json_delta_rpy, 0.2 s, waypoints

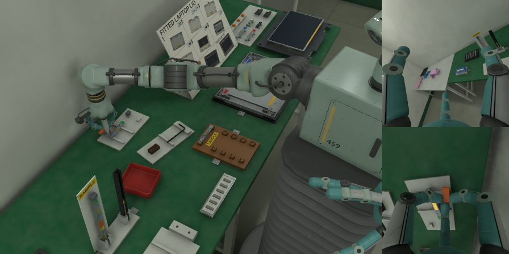R 260 -768 777, 0 8 -100, -47 -88 -7, 9, tips 0 -13 132, 14 8 132, -8 4 132. L 430 53 1255, 61 -79 -11, -78 -56 -28, 142, tips 0 82 147, 71 -41 147, -71 -41 147. Base. Camera 894 127 1881, -54 -44 -72, -63 78 0

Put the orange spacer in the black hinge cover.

{"right": {"position": {"x": 0.0, "y": 0.1, "z": 7.0}, "grip": 0.04, "thumb": {"thumb_x": 0.0, "thumb_y": 1.4, "thumb_z": -0.8}, "index": {"index_x": -2.7, "index_y": -1.8, "index_z": -1.6}, "middle": {"middle_x": 1.3, "middle_y": -0.4, "middle_z": -0.9}}, "left": {"position": {"x": 0.1, "y": 0.0, "z": 0.0}, "rotation": {"roll": -0.1, "pitch": -0.1, "yaw": 0.0}}, "base": {"forward": 0.1, "left": -0.2, "turn_left": 0.0}}
